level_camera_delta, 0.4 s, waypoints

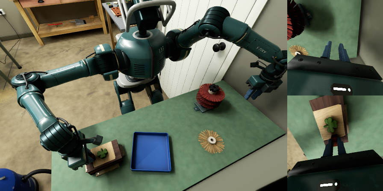R -213 559 167, 11 99 4, 40 -1 -92, 15. L 526 510 435, 0 100 0, 100 0 -1, 24. Base. Camera 638, 0 75 66, 100 0 0

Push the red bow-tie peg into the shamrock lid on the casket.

R500507500500500500485 L500500500 B500500500
